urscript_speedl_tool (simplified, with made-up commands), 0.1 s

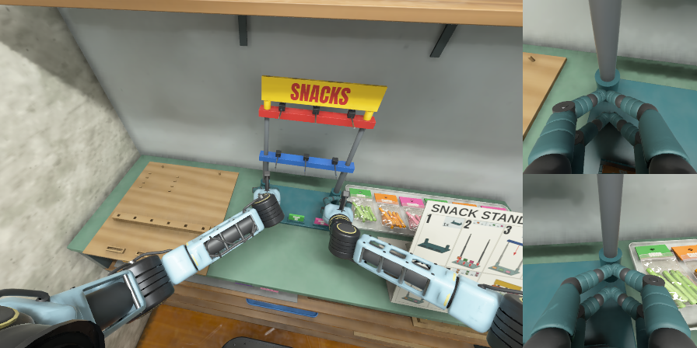R 249 609 420, 21 50 84, 97 0 -25, 0, tips 18 -2 128, 19 8 130, -19 6 130, -19 -4 130. L 17 612 463, 0 66 75, 100 1 -1, 0, tips 18 1 129, 19 -11 131, -19 -6 131, -19 5 131. Base. Head 10 48. Camera 662, 0 74 67, 100 0 0

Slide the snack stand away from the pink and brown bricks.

right: speedl(in_tool([0.030, -0.005, 0.053, 0.04, 0.01, -0.02]), a=5)
right: rq_move(255)
right: set_thumb([0.000, 0.000, 0.000])
right: set_index([0.000, 0.000, 0.000])
right: set_middle([0.000, 0.000, 0.000])
right: set_ring([0.000, 0.000, 0.000])
left: speedl(in_tool([0.035, 0.007, 0.040, 0.02, 0.00, -0.01]), a=5)
left: rq_move(255)
left: set_thumb([0.000, 0.000, 0.000])
left: set_index([0.000, 0.000, 0.000])
left: set_middle([0.000, 0.000, 0.000])
left: set_ring([0.000, 0.000, 0.000])
set_base([0.000, 0.000, 0.00])
set_head([0.00, 0.00])
